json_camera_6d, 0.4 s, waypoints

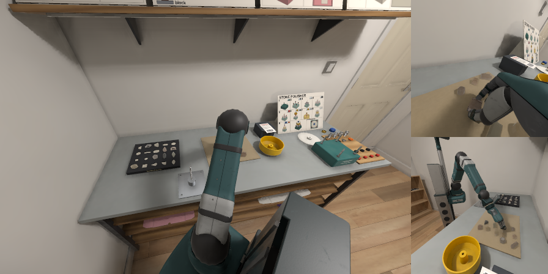R 172 27 1008, -31 48 82, 74 -42 53, 13, tips 15 27 124, 15 67 126, 6 43 74. Base. Head -51 39. Camera 1443, 0 -78 -63
{"arm": {"position": [0.172, 0.027, 1.008], "rotation": [-0.599, -0.767, 0.228, 0.739, -0.421, 0.525], "gripper": 0.013, "thumb": [0.015, 0.027, 0.124], "index": [0.015, 0.067, 0.126], "middle": [0.006, 0.043, 0.074]}, "base": [0.000, 0.000, 0.000], "head": [-0.891, 0.680]}

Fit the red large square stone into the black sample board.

{"arm": {"position": [0.123, 0.009, 0.967], "rotation": [-0.646, -0.739, 0.193, 0.689, -0.455, 0.564], "gripper": 0.000, "thumb": [0.016, 0.035, 0.122], "index": [0.016, 0.058, 0.124], "middle": [0.006, 0.043, 0.071]}, "base": [0.000, 0.000, 0.000], "head": [-0.890, 0.681]}
